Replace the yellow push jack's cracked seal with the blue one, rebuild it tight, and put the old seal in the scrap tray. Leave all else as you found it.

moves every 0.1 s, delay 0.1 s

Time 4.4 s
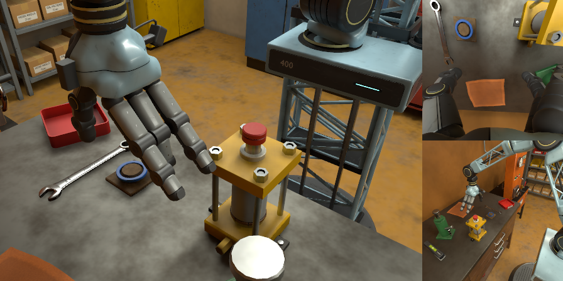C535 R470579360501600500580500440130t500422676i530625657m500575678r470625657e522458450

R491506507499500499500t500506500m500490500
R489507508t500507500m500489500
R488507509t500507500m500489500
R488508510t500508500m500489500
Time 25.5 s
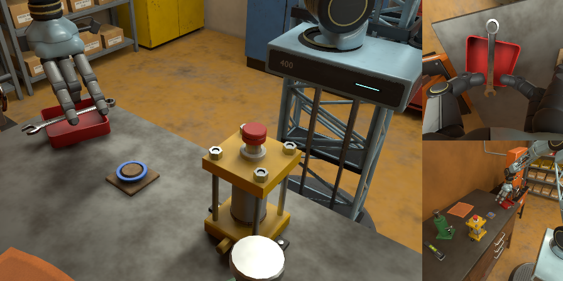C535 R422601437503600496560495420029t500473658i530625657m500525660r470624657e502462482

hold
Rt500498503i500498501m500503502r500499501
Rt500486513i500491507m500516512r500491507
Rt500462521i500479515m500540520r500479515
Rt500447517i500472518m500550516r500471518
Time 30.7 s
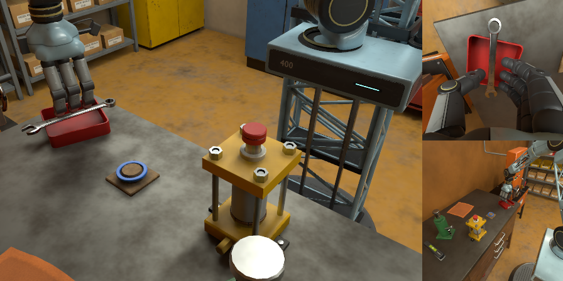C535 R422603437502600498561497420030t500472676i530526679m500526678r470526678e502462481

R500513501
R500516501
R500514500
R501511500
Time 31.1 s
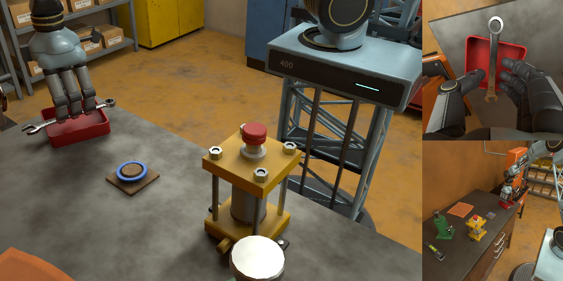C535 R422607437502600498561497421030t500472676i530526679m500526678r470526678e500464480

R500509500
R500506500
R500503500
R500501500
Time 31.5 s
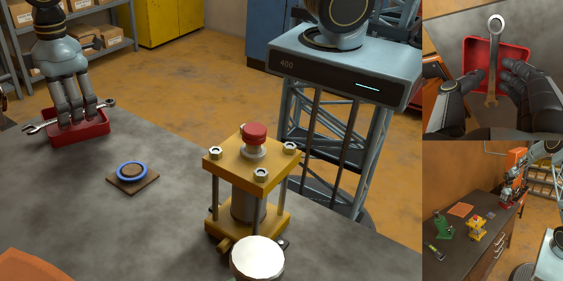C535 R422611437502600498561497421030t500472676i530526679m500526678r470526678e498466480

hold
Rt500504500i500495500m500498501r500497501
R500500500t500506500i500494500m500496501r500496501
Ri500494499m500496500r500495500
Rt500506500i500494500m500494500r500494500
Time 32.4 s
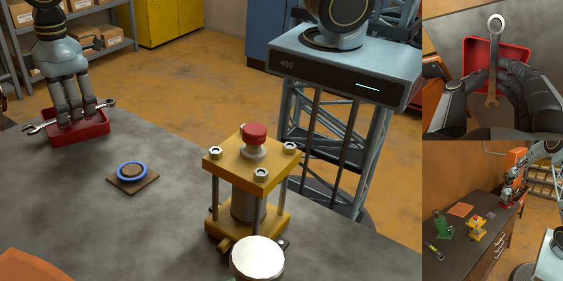C535 R422611437502600498561497420015t500480677i530517679m500518679r470518679e498466480

Rt500515494i500492497m500494497r500493497
Rt500524490i500488495m500490496r500490495
Rt500526488i500487495m500488495r500488495
Ri500486495r500487495
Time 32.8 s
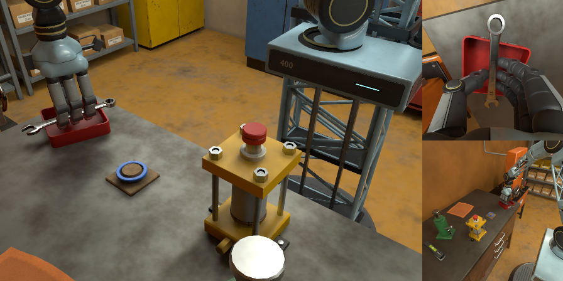C535 R422611437502600498561497420012t500481676i530516678m500517678r470517678e498466480

Rt500524489
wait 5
R500499500
R500497500
R500495500
R500493500
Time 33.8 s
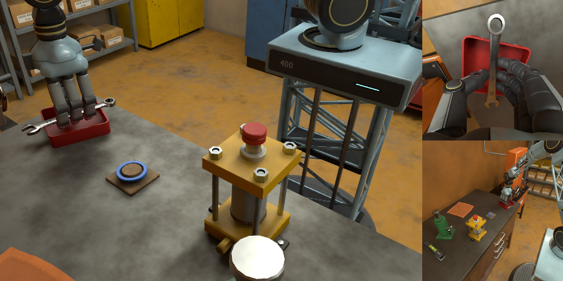C535 R422611437502600498561497420012t500482676i530516678m500517678r470517678e498466480

R500491500
R500490500
R501492500
R501496500
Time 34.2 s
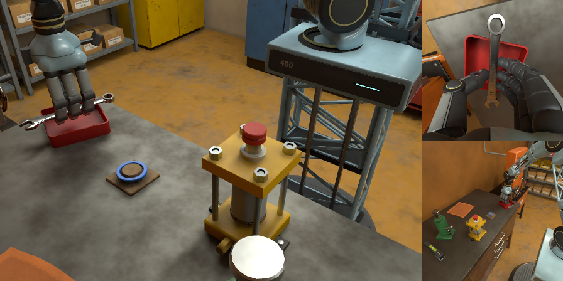C535 R422608437501600498561497420012t500482676i530516678m500517678r470517678e500464480

hold
hold
R500503500
R500507500
R500509500
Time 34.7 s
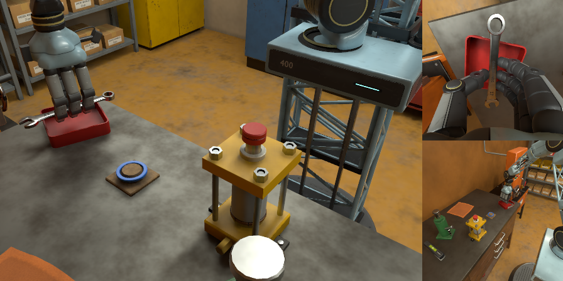C535 R422607437502600498561497420012t500482676i530516678m500517678r470517678e500464480

R500508500
R500506500
R500504500t500518492i500490496m500491496r500490496
R500502500t500506498i500496499m500497499r500496499
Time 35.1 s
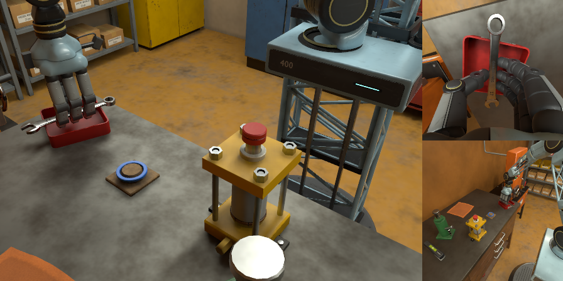C535 R422611437502600498561497420012t500482676i530516678m500517678r470517678e498466480

Rt500499500i500501500m500501500r500501500
hold
Ri500501500m500501500r500501500
Rt500500499i500501500m500501500r500501500
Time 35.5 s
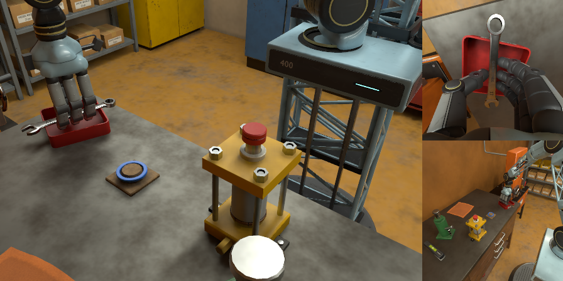C535 R422611437502600498561497420016t500479676i530518679m500519678r470519679e498466480

Rt500498500i500503500m500503500r500503500
Rt500495500i500505500m500504500r500504500
Rt500495500
Rt500497500
Ri500500499
Rr500500499
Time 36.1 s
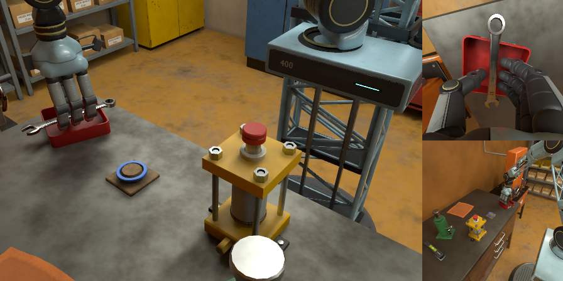C535 R422611437502600498561497420025t500475676i530522678m500523678r470523678e498466480

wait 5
R500499500
R500498500t500502500i500499500m500498500r500499500
Rt500503499
Rt500508497i500497499m500496498r500497499
Rt500503500i500498500m500497500r500498500
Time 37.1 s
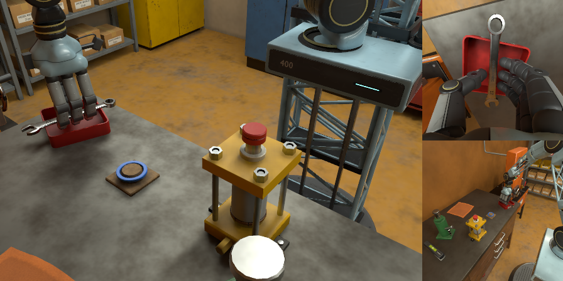C535 R422611437502600498561497420022t500476676i530522678m500522678r470522678e498466480

Rt500503500i500496500m500495500r500496500
Rt500497501
Ri500496500m500501500r500496500
Ri500496500r500496500
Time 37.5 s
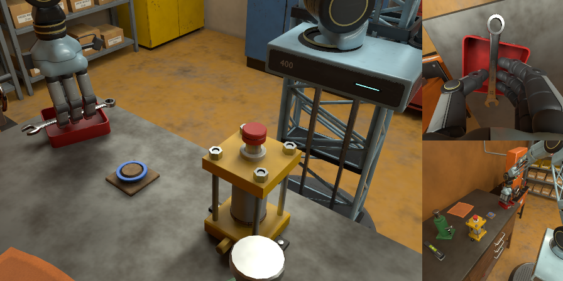C535 R422611437502600498561497420016t500479676i530518678m500518678r470519678e498466480

Ri500496500r500496500
Ri500495500r500501500
Rt500508498i500497499m500495499r500497499
Rt500517493i500494497m500490497r500493497
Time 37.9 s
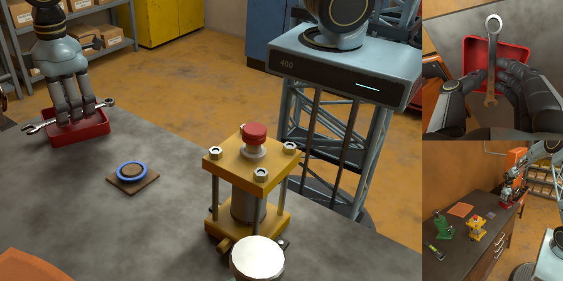C535 R422611437502600498561497420020t500476676i530514678m500520678r470517678e498465480

Rt500524489i500491495m500487495r500488495
Rt500521490i500489495
Rt500521491i500488495r500487495
Rm500490497
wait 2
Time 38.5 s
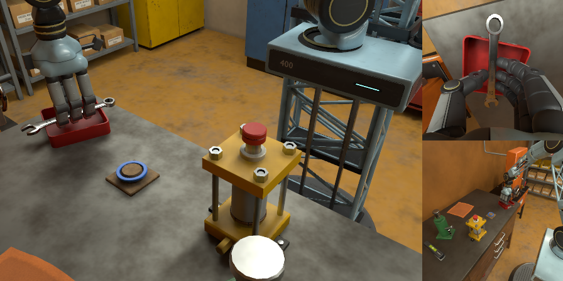C535 R422611437502600498561497420012t500480674i530515677m500516677r470516677e498466480

R500498500
R500496500
R500493500
R501492501
R501491501
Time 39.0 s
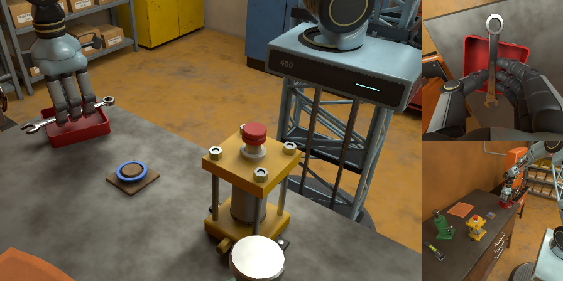C535 R422610437502600498561497420012t500480674i530515677m500516677r470516677e499465480

R501491500
R500493500
hold
hold
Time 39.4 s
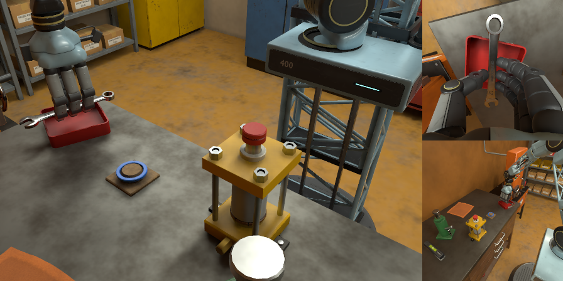C535 R422606437502600498561497420012t500480674i530515677m500516677r470516677e501464480

hold
hold
R502491498
R505482496500502500500
R515473488500506500500
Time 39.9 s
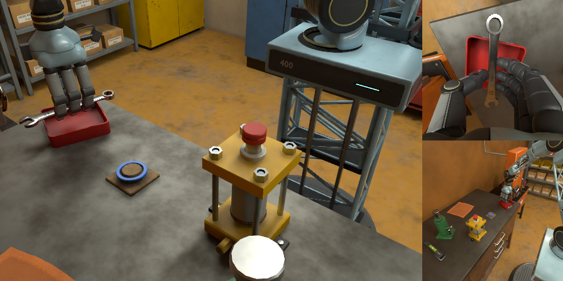C535 R422605437502600498561497420012t500480674i530515677m500516677r470516677e501463480

R526471481500509500500
R534471473499511500500
R540472469499511499500
R542474467500511499500t500520492m500490496
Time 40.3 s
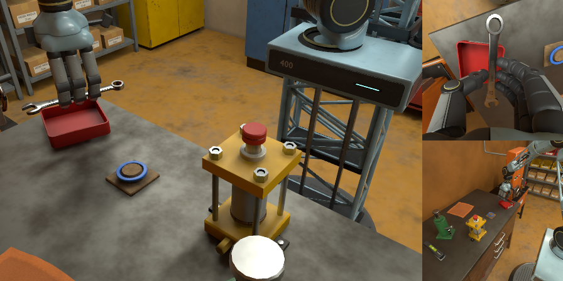C535 R431594430501600497551497414012t500480674i530515677m500516677r470516677e512456478

R544476466500510499500
R544477466499510499500
R544478466499510499500
R544479466499509499500
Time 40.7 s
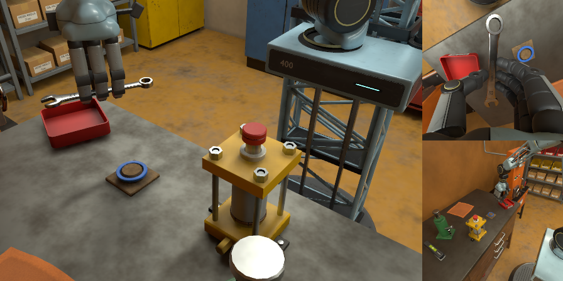C535 R449584417501600497538497407012t500480675i530515677m500515677r470516677e526449474

R545480465500509499500
R545480465500509499500
R544480465499509500500
R544481465499509500500
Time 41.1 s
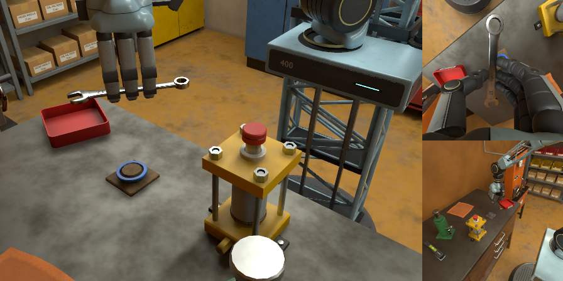C535 R467576403501600497525496403012t500480675i530515677m500515677r470516677e538445472

R545481466499509499500
R545483465499509499500
R545483465499509499500
R546483465499509499500
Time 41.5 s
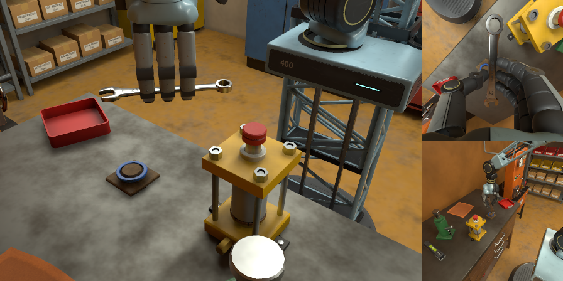C535 R485568389500600495512495401012t500480675i530515677m500515677r470516677e548443471

R545483465499509499500
R545483464499509500500
R545484464500509500500
R546485465500509499500
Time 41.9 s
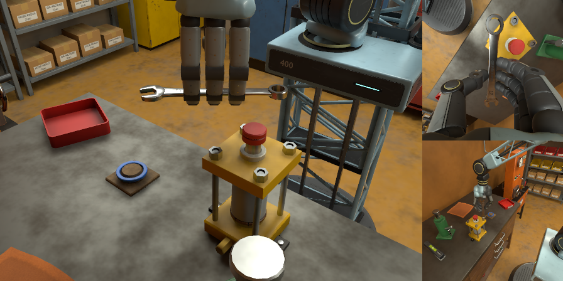C535 R504562374500600495499495400012t500480675i530515677m500515677r470516677e554442469

R546486465499509499500
R546487465499510499500
R546488464499510500500
R546490464499511500500
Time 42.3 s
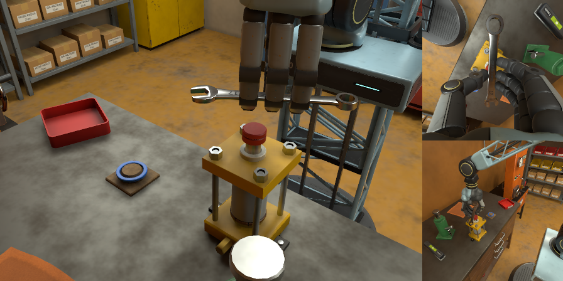C535 R523556360499600495485495401012t500480675i530515677m500515677r470516677e557442465

R546492464499511500500
R545499466499512500500
R540508469499513499500
R527521479499510499500
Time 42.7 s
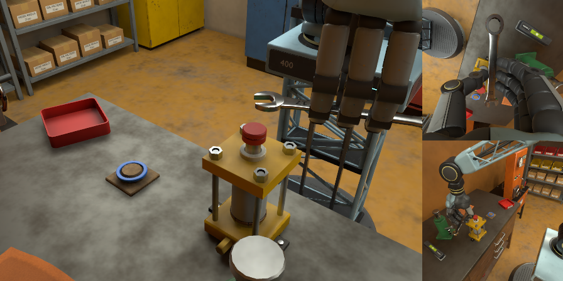C535 R542553345497600495470494405012t500480675i530515677m500515677r470516677e558444457

R513530489499506500500
R504529497
R501521500
R500512501
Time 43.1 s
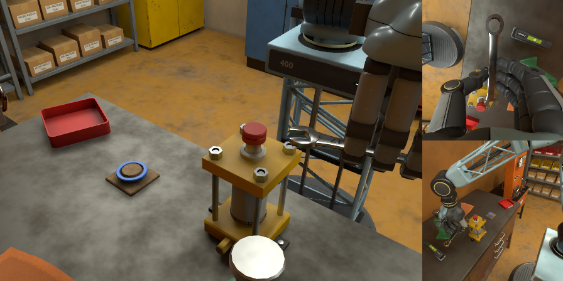C535 R550564339497600494460494409012t500480675i530515677m500515677r470516677e557447449

R499506500
hold
R500500501
hold
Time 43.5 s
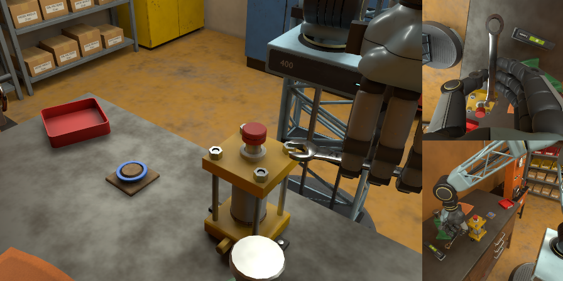C535 R550567339497600494460493409012t500480675i530515677m500515677r470516677e556448448

hold
hold
R500493500
R500489500
R499495500
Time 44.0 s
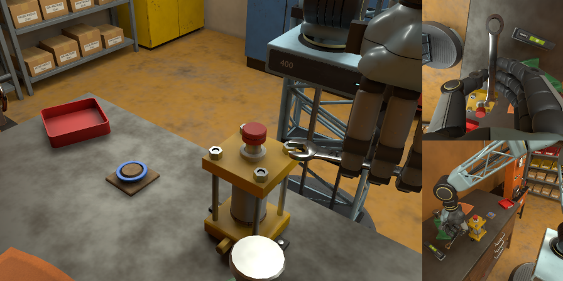C535 R550567339497600494460493409012t500480675i530515677m500515677r470516677e557447448

R498508500
R497523499
R497530499e490507487
R497529499
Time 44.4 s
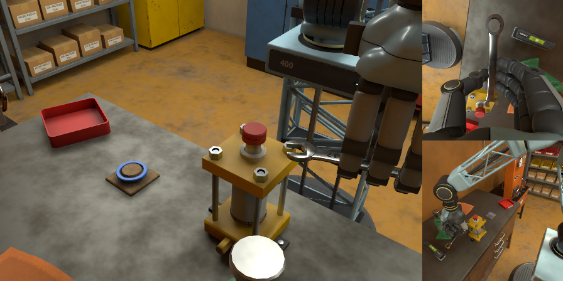C535 R549569339497600494460493409012t500480675i530515677m500515677r470516677e556448447

R496523499
R496512501499501500500
R495504502
R495499503
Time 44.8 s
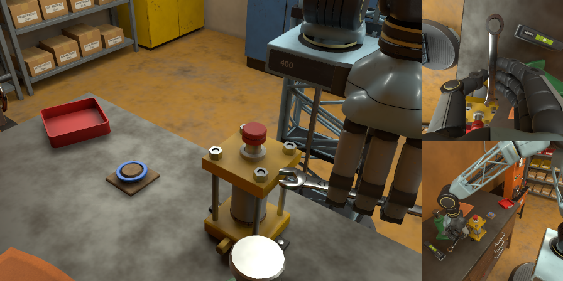C535 R548579339497600494460493409012t500480675i530515677m500515677r470516677e553450443

R496499502
hold
R498499500
hold
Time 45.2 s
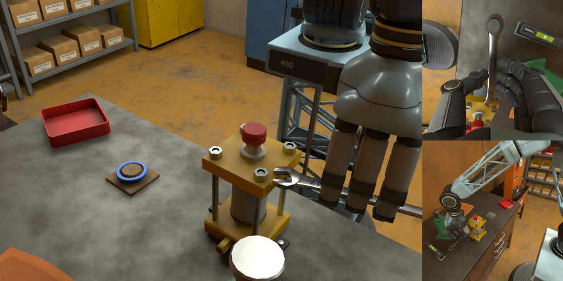C535 R546579339497600493459493409012t500480675i530515677m500515677r470516677e553450443

hold
hold
Rt500519492i500487495m500489495
hold
hold
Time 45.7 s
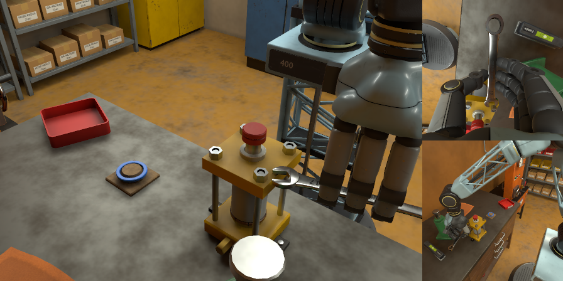C535 R546579339497600493459493409012t500480675i530515677m500515677r470516677e552450443

R498500501500499500500
R496500501
R494499501
R494499501
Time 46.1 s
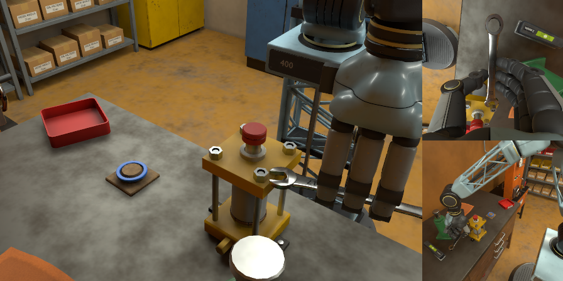C535 R545579340497600493460493409012t500480675i530515677m500515677r470516677e552450444

R495499502
R495499502
hold
hold
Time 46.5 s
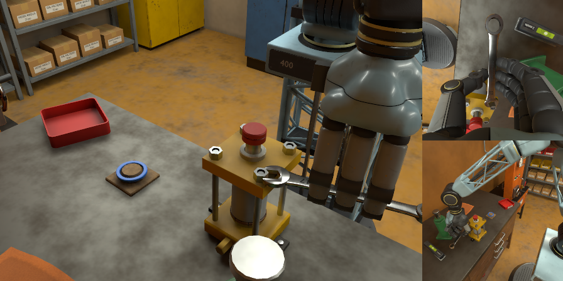C535 R542579340497600493460493409012t500480675i530515677m500515677r470516677e552450444

R500500500
hold
R499500501
R496499501
R492499501
R490499501
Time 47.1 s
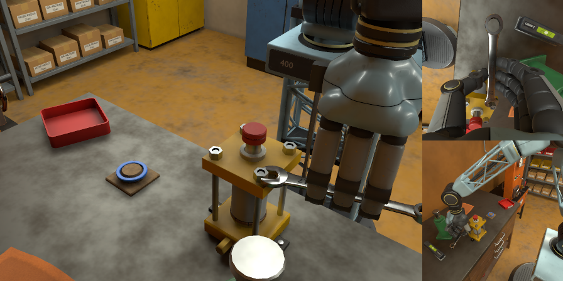C535 R542579340497600493460493409012t500480675i530514677m500515677r470516677e551450444

R492500502
R497500506500497500500
R501500510500493500500
R502499513500487500500
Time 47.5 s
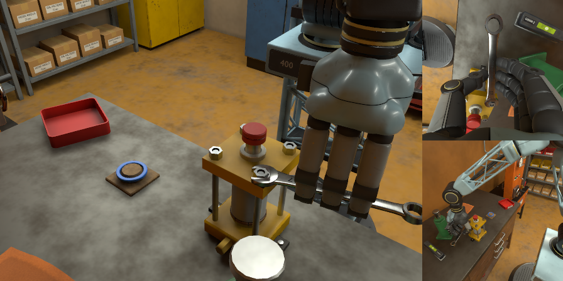C535 R539579341497600493461493408012t500480675i530514677m500515677r470516677e550450445

R502499516501483500500
R502499518501480500500
R501499519501478500500
R499500521500476500500
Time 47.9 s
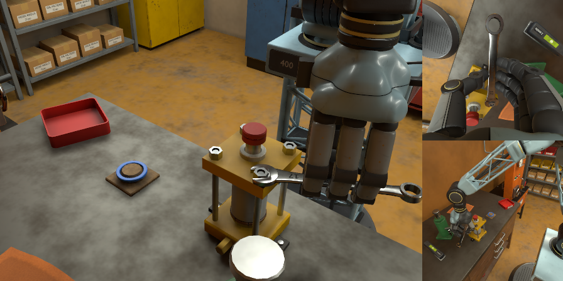C535 R540579346499600493482493402012t500480675i530515678m500516677r470516678e550448449

R498500520500476500500
R498499514500484501500
R498499505
hold
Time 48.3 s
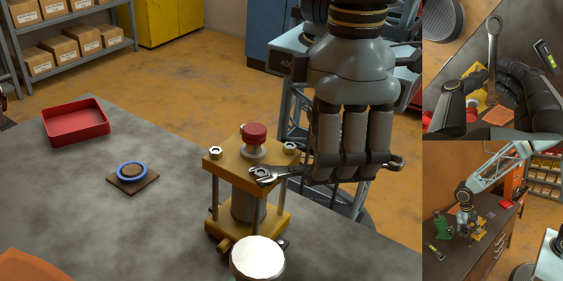C535 R540579353501600493512493401012t500480675i530514677m500515677r470516678e550446455

hold
R500499499500502500500
R503499498500503500500
R507500500500503500500
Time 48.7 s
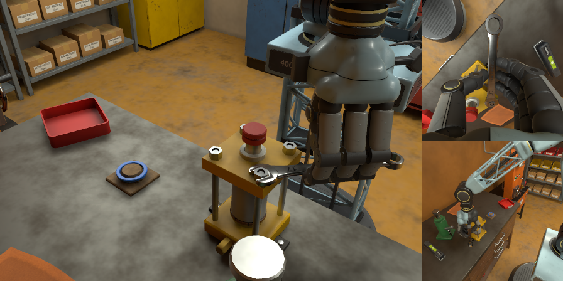C535 R540579353501600493512493401012t500480675i530515677m500515677r470516678e550446455

R511500503
R515498506
R515496505500501500500
R509494501500505500500
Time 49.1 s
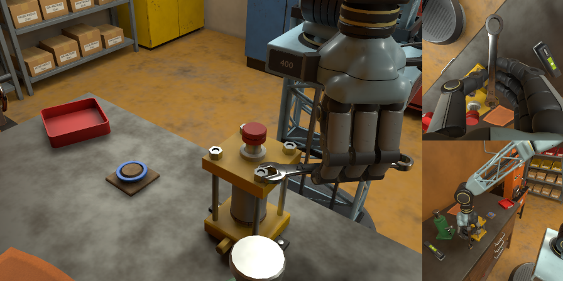C535 R544579354500600493509493401012t500480675i530515677m500515677r470516678e552446455

R502493495500510500500
R496492486500516499500
R494491479500522499500
R490492469500529500500
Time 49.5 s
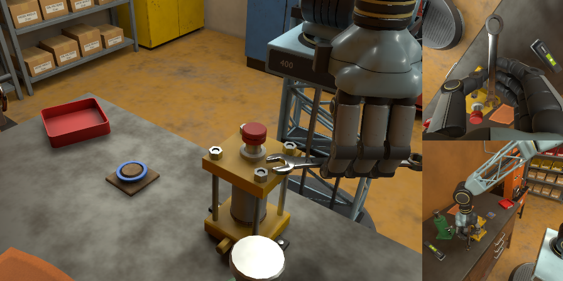C535 R546576352500600493496493400012t500480675i530515677m500515677r470516678e554445455

R488495461500534500500
R488500457500536500500
R488503458500536500500
R490506465499532500500
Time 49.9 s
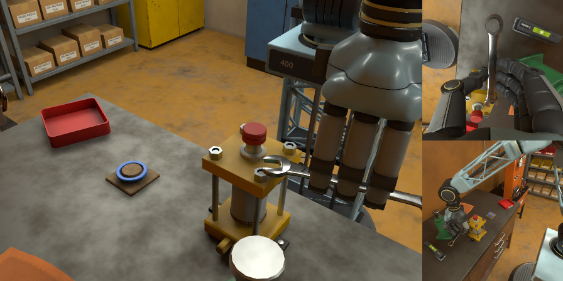C535 R542574337497600494453494412012t500480675i530515677m500515677r470516678e552450443

R492508473499527500500
R494509483499520501500
R496508490499514501500m500490496r500486494
R497505498499507500500
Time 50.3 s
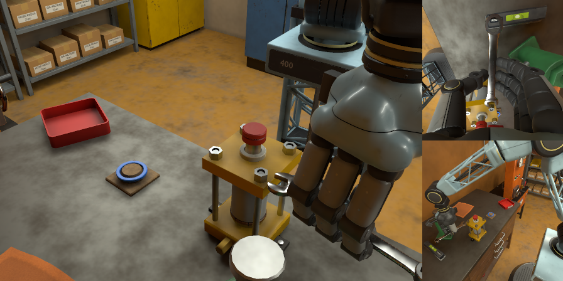C535 R538577325495600496422494437012t500480675i530515677m500515677r470516678e552456431

R496501503500503500500
R496499505
R497499504
hold
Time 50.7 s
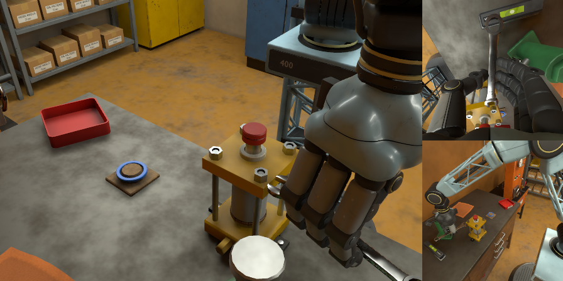C535 R537579326494600497418493443012t500480675i530515677m500515677r470516677e552457430

hold
R500499501
hold
hold
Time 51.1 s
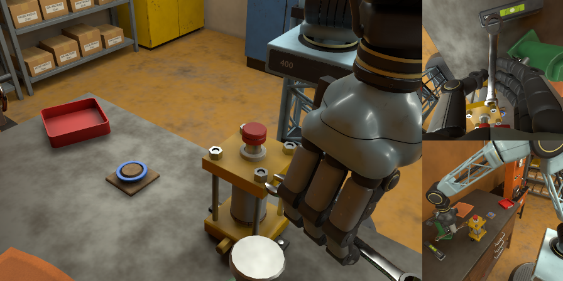C535 R536579326494600496418493443012t500480675i530515677m500515677r470516677e552456431

hold
hold
R499499503500498500500
R499499505500496500500
R498499506e495498506
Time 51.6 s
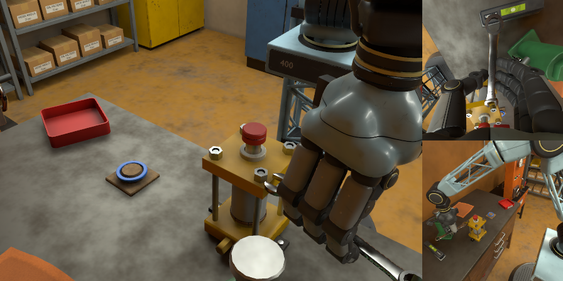C535 R536579327494600496419493441012t500480675i530515677m500515677r470516677e552456431

R497500505
R496500504
R496500504
hold
